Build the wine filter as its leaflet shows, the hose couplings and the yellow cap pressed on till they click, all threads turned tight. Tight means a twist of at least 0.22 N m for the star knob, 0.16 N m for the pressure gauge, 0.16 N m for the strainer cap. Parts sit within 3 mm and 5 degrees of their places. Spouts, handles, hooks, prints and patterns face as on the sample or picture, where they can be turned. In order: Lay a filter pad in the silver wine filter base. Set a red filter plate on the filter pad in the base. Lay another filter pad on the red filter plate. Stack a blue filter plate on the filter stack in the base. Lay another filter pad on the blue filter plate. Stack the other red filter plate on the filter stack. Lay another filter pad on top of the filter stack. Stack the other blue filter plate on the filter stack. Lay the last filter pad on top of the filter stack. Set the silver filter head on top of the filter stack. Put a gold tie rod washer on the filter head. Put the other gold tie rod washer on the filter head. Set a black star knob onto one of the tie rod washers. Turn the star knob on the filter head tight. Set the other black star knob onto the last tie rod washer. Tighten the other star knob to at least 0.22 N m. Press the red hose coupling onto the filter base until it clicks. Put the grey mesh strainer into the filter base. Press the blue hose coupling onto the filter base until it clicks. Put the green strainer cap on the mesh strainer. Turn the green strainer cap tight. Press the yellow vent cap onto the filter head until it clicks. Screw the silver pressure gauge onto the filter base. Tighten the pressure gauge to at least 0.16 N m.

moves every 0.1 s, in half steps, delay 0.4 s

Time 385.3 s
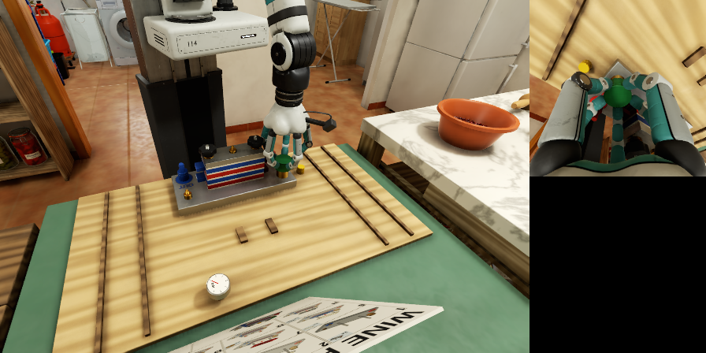C539 R515600390500600500401500486038t500473646i526491646m517522646r485522646l474492646e484448430

Ri484515490m480488489l522495490
Ri484516490m479488489r505478489l523494490
hold
Rt500509496i490507495m490492495r504489495l513498495
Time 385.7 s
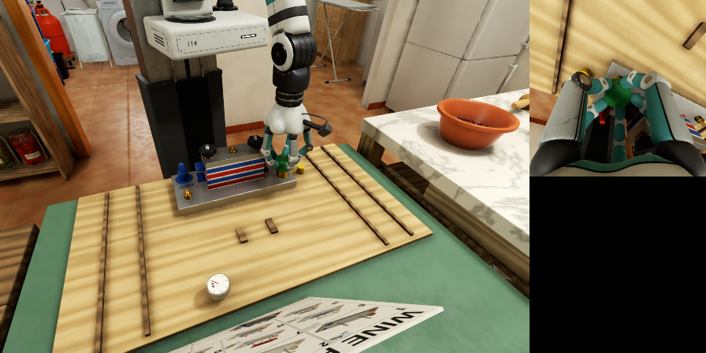C539 R515600390500600500401500511038t500473646i524487646m520518646r488524646l474497646e484448430

R498498500500500498500t500501500i499501500m501498500r501499500l501501500
R498496500500494498500t500499500i501500500m502499500r500501500l500501500
R498492500500488500500l499500500
R498480500500488500500t500499499i500500499m501499499r500500499
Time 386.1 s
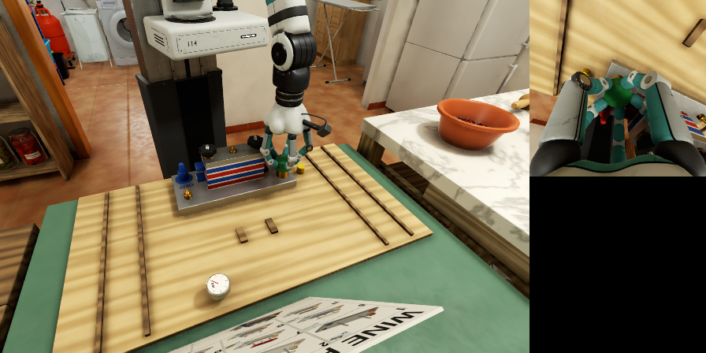C539 R515600390500600500401500512038t500473646i524488646m518520646r487523646l474496646e484448430

R496460500i500500499m501500499r500500499l499500499
R500448502500496500500t500496500i504499500m502503500r498503500l497498500
R508448508500488500500i504501500m501505500r496502500l497496500
R523460519500472500500i504502501m499505500r496501501l498495501
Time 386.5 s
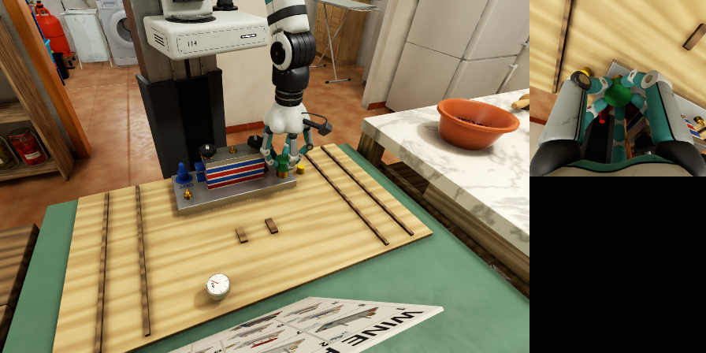C539 R515600390500600500400500507042t500471647i526486646m520521647r486525647l472496646e484448430

R541482534500450500500i503503501r497500501
R552512542500438502500m498502500l499497500
R550548540500440500500r499500500
R537566531500454500500
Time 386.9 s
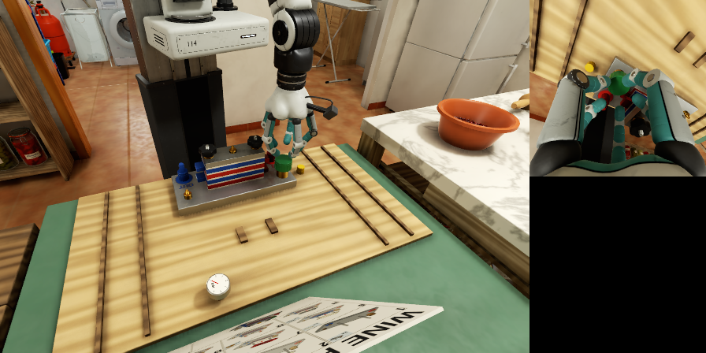C539 R516590391500600500400500500047t500468647i528487646m522523646r484527646l470495646e480442435

R519566517500474500500
R506552508500490498500r499500500
R500528502
R496510500
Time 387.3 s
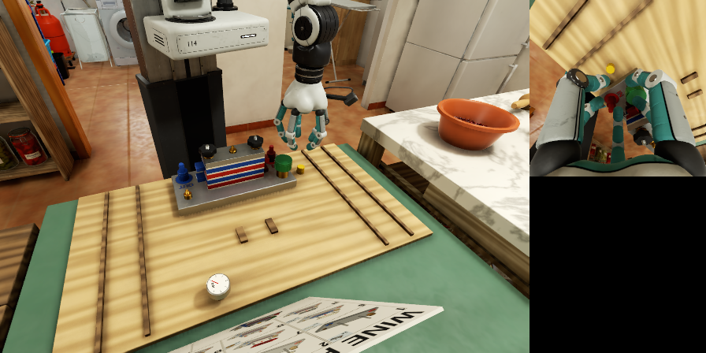C539 R526593399500600499409499459049t500467647i531489646m520526646r481527647l469490646e487444438

R496502500
hold
hold
R498498500500498500500t500501500i499501500m499499500r501499500l501500500
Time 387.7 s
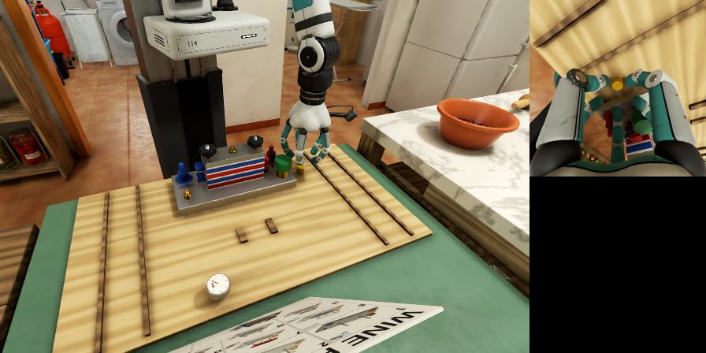C539 R529604401500600499414499449049t500467647i531490646m519526646r481527647l468490646e494451434

Rt500505500i496502500m497497500r503496500l504501500
R498498500500498500500t500506500i492503500m495494500l507502500
Rt500505500i495501500m497496500r503496500l509503500
Rt500505500i495501500m497496500r503496500l504501500
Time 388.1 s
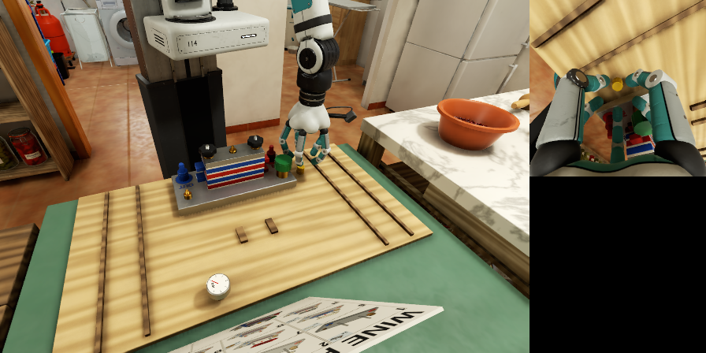C539 R529605401500600499414500449049t500467647i531490646m519526646r481527647l468490646e494452434

R498500500t500504500i496501500m497496500r503496500l504501500
R496506500t500503499i496502499m498497499r503496499l503501499
R496516500502502500500t500507497i489504495m494491495r507491495l511504495
R496532500t500501500i499500500m500499500r501499500l500500501
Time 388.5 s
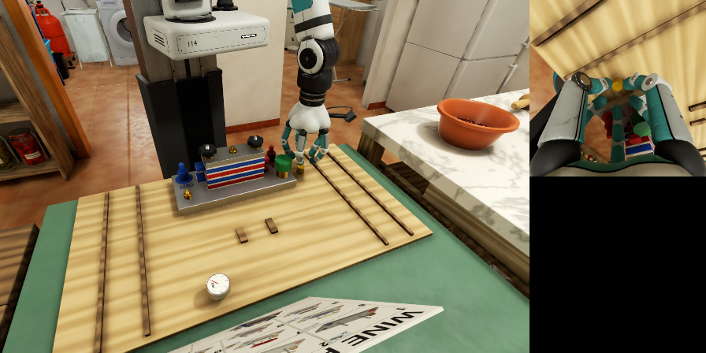C539 R529605401500600499415499447038t500474647i525492647m516522646r484522647l476492646e494452434

R496544500t500504499i494502498m496495498r504495498l505501498
R496536500t500497501i504499502m502503502r498503502l496499502
R498520500m502503502
R498508502t500497501
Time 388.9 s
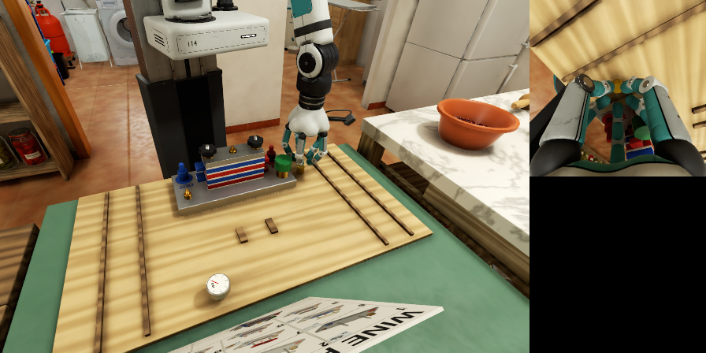C539 R529607401500600500415500448023t500480645i517494644m511515644r489515644l482494644e495453433

hold
hold
Rr498502501
Rt500501500i499500500m499499500r500500501l501500500
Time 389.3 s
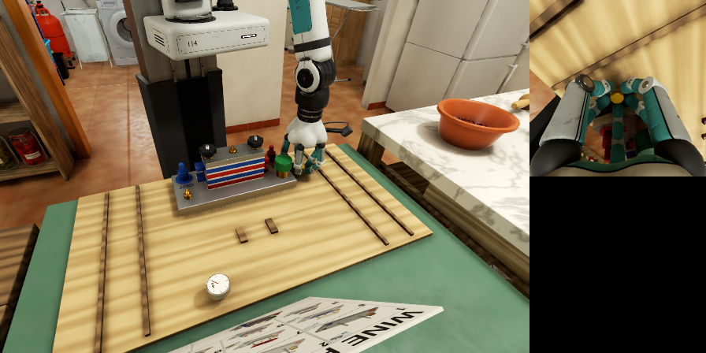C539 R529614401500600500414500448027t500478646i520494646m513517646r488517646l480494646e498459430

Rt500504501i496501501m497496500r502497501l504501501
hold
Rt500505500i495501500m497496500r503496500l505501500
Rt500506500i494502500m497496500r504495500l506502500
Rt500506500i494502500m497496500r504495500l506502500
Rt500503498i495502497m497496497r503496497l505501497
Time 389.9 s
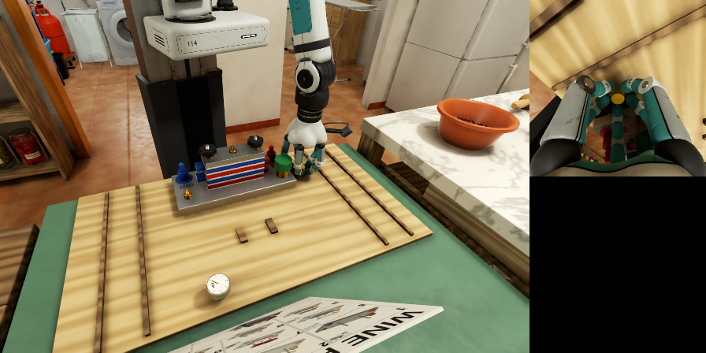C539 R529615401500600500415500448024t500479647i519494647m512516647r488516647l480494647e498459430

Rt500509494i486504491m492488491r509488490l513504491
Rt500515490i478507484m487482485r513481484l521506485
Rt500517489i476508483m486481484r514480483l523507484
Rm486482486r514481485l522507485
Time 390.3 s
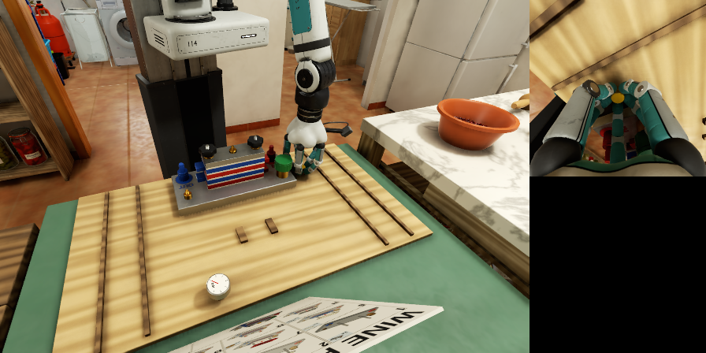C539 R529614401500600500414500448017t500484648i516495648m510513648r491513649l484495648e498459430

R498494500t500516490i477508484
R498488500
R496476500r513480485
R494462500500498500500
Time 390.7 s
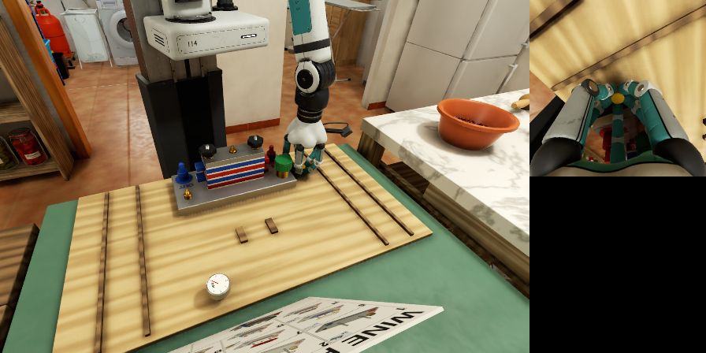C539 R529615401500600500414500448014t500484646i514495647m509512646r492512646l486495646e498459429

R490442498500494500500
R484424495500486500500
R468416491500474500500
R453414486500462500500
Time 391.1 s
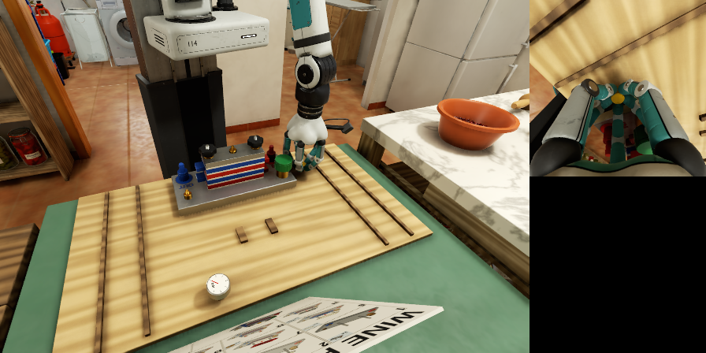C539 R529611401500600500415500448014t500485646i514495647m509512646r492512646l486496646e497457430

R441420480500450500500i477509484l522505486
R431428477500440500500
R421438475500432500500
R415448473500426502500
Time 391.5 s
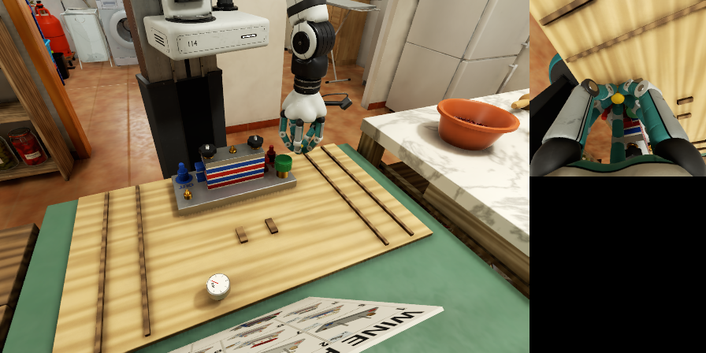C539 R524595400500600500423500436014t500485646i514495647m509512646r492512646l486496646e489446436

R413462471500422502500
R413474471500422502500
R417492473500426502500
R421508475500430502500
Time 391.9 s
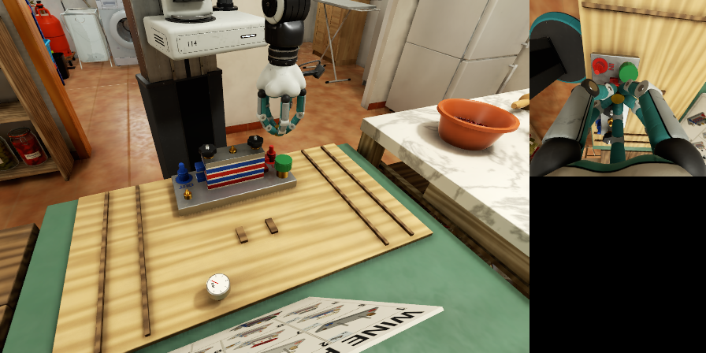C539 R508580394501600500461500408014t500485646i515495647m509512646r491512646l486495646e474436443

R441524482500448502500
R466532489500468500500
R484526495500484500500
R494514498
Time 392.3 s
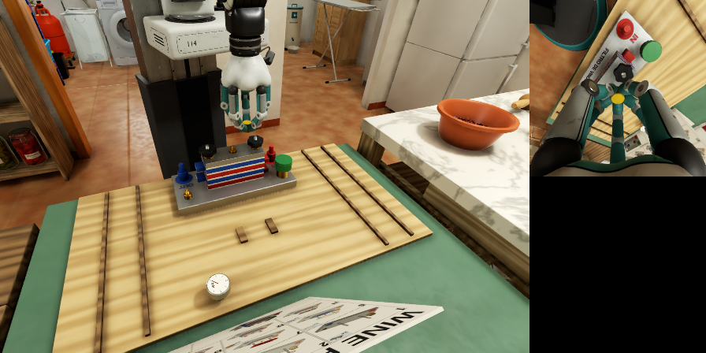C539 R490576388500600500517500402014t500485646i515495647m509512646r491512646l486495646e464432445

hold
Rm485483486
hold
hold
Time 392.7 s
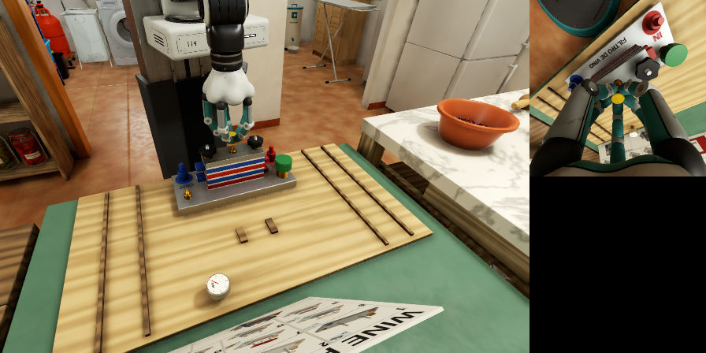C539 R483582386500600501538500408014t500485646i515495647m509512646r491512646l486495646e462434439

R498502504
R498506506
R500510504498500500500
R500512502
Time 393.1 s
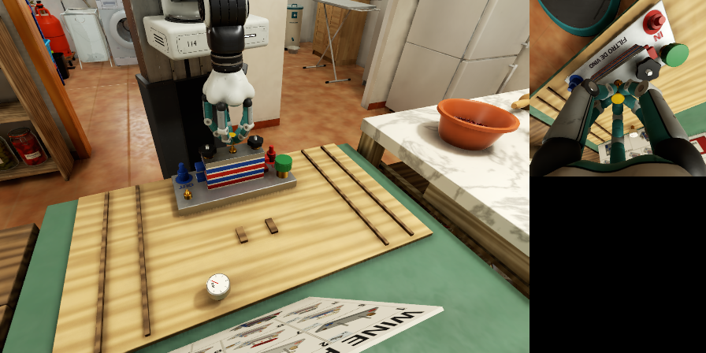C539 R483582386500600500538500407014t500485646i515495647m509512646r491512646l486495646e462435439

R498510502
R498508502
hold
hold
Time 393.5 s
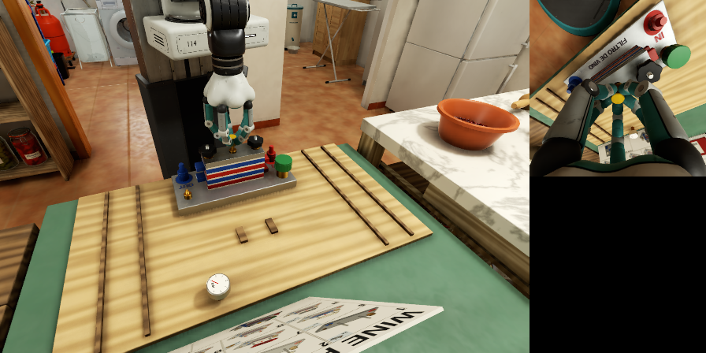C539 R483584386500600500538500408014t500485646i515495647m509512646r491512646l486495646e463435438

hold
R498502502t500524483i466511471m480473474r520471472l532509474
R498506502t500532474i458514456m475466460r525464457l541512459
R496512502i458514455m474465459r526464456
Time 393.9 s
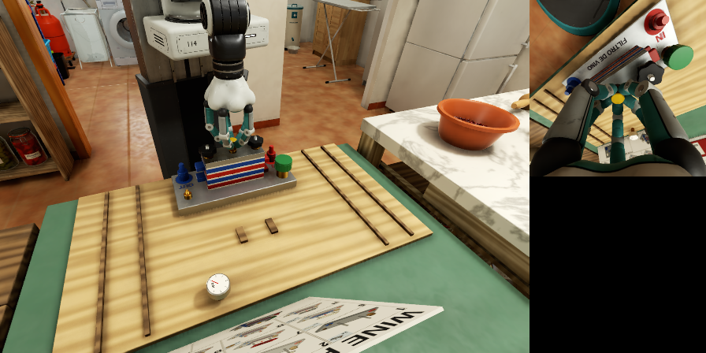C539 R484585386500600499538499407014t500485646i515495647m509512646r491512646l486495646e464436436

R496514502i458514456
R498518502
R496522504
R496526504i459513458m475465459l541513459
R498528504
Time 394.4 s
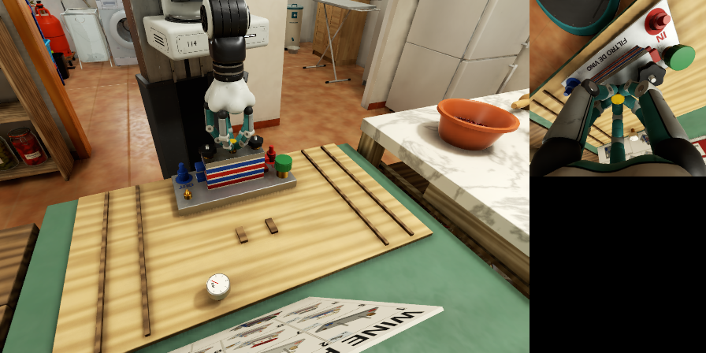C539 R483587386500600499538499407013t500486645i514496646m508512645r491512646l486496645e464437435

hold
hold
R496524502t500527480i463512466m478468467r524468465l537511467
R498518502t500522485i469510475m481473475r520472474l531510475
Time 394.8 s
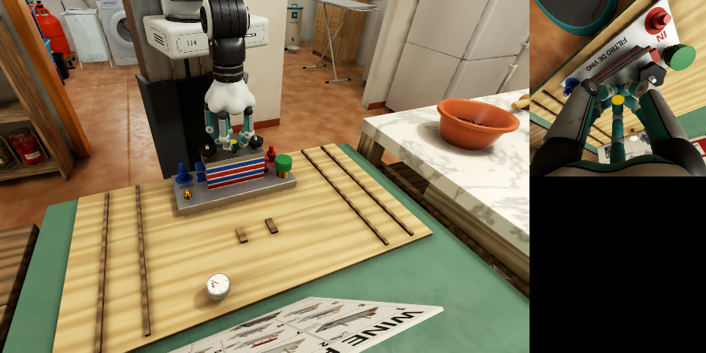C539 R484587386500600499538499407013t500486645i514496645m508512645r491512646l486496645e464437435

R498508502t500517490i475508483m485479483r516478482l525507483
R498498502t500511494i483505490m490485490r511484489l517505490
R498494502t500507497i489503494m494491495r507490494l511503495
R498490502t500505498i491503495m495493496r506492495l508503496
R498488502t500504498i493502496m496495496r504494496l507502496
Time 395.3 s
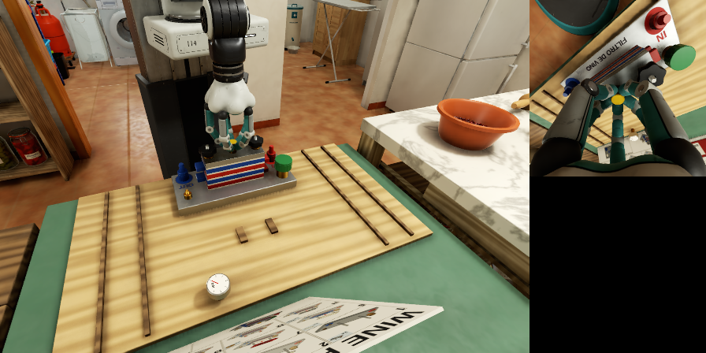C539 R484587386500600499538499407013t500485645i514496646m508512645r491512646l486496645e464437435

R498486502t500503498i495502497m497496497r504495497l505501497
R498486502500500500500r503496497
Rt500502499i497501498m498497498l503501498
Rt500501500m498497499r503497498
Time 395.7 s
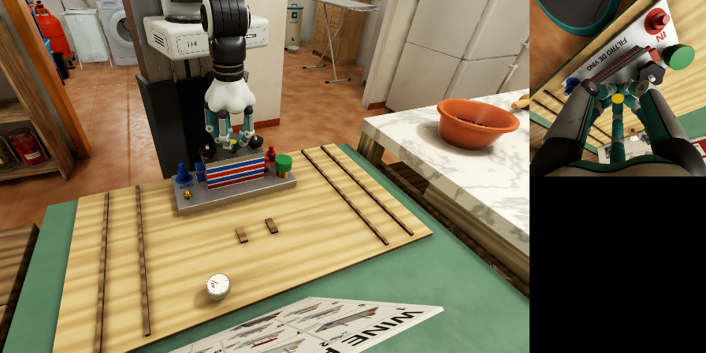C539 R484586386500600500538500407016t500484646i515495647m509513647r491513647l485495647e464436436

Ri498500499m499497499r502497498l502501499
Rt500501500m499498499r502498499
Ri499500500m500499500r501499500l501500500
R498498502500498500500t500500499i501500500m500500499r500501500l499500500
Rt500499500m500501500
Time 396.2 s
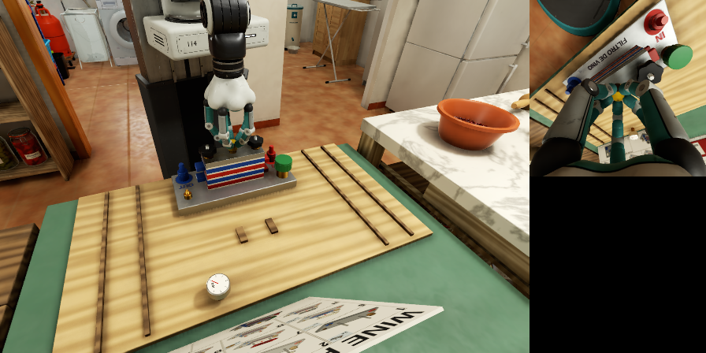C539 R484585386500600500538500407017t500484646i515495646m509514647r490513647l485495646e463436437

Rt500499500r499501500
R498494500t500498500i501499500m501501500l499499500
R498488500500502500500t500496500i503499500m502502500r498502500l497499500
R498474498500500500500t500493500i507498500m504505499r496506499l493498500
R498462494500494500500t500490500i510497500m506507500r494508499l491497500
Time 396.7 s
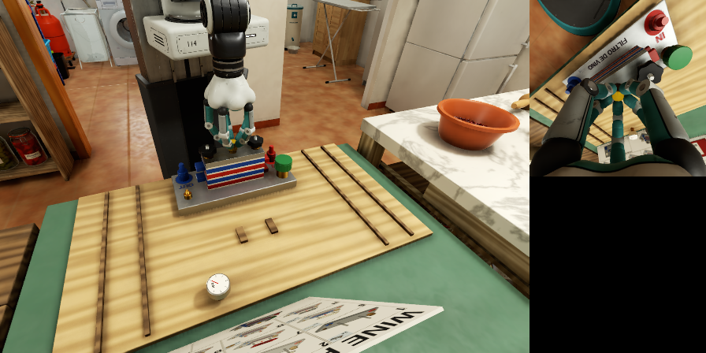C539 R483585386500600500539500408019t500483646i516495647m510515647r490515647l484495646e463436437

R499464470500472500500t500489500i511496500m507509500r493509499l489496500
R500476444500450500500r495507500
R499494422500432500500i505498500
R499508412500422500500
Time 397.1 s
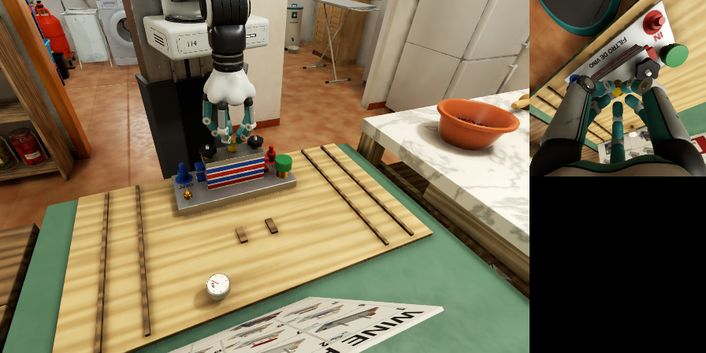C539 R483581386500600500539500408028t500478646i520494646m512518646r487518647l480493646e463434439

R498516408500418500500m501501500
R498522406500416500500l499500500
R498526406498414500500
R498528406498414500500
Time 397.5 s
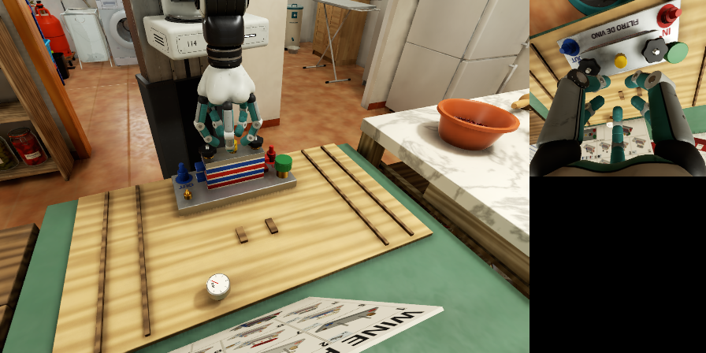C539 R484577373500600500573500432047t500468646i530491646m518525647r481526647l471490646e462436436

R498530408498414500500
R498532408498414500500
R498534408498414500500
R500536408498416500500
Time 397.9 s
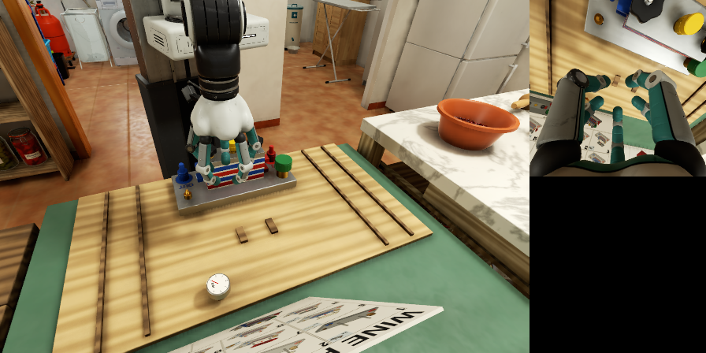C539 R483582351500600500599500489048t500468646i530490646m519526647r481526647l470490646e463446422

R501536410498418500500
R499536414498422500500
R499530430498436500500
R500524448498450500500
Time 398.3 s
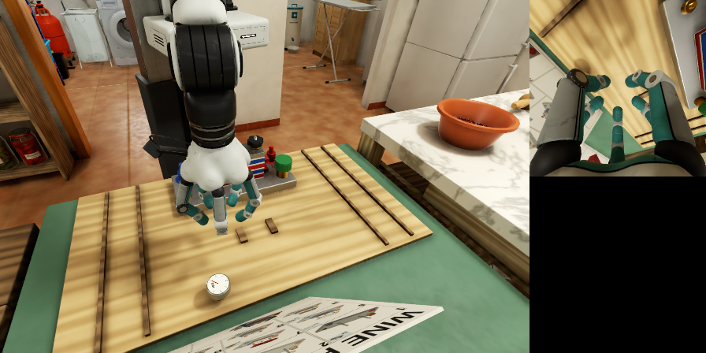C539 R483590330500600500586500552048t500468646i530490646m519526647r481526647l470490646e464460408

R501514470498470500500
R500506488498486500500
hold
hold
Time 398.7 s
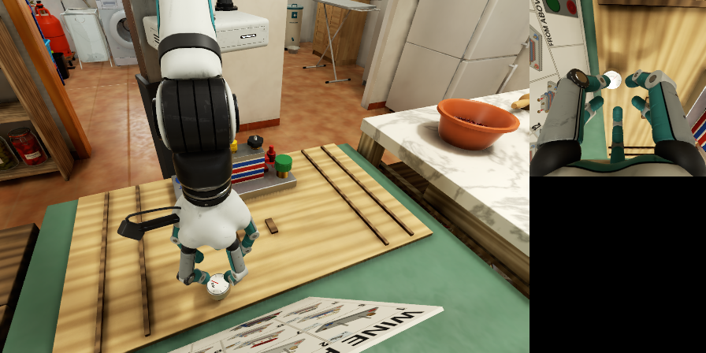C539 R483598313500600500547500588048t500468646i530490646m519526647r481526647l469490646e465479398

R500498502
hold
hold
hold
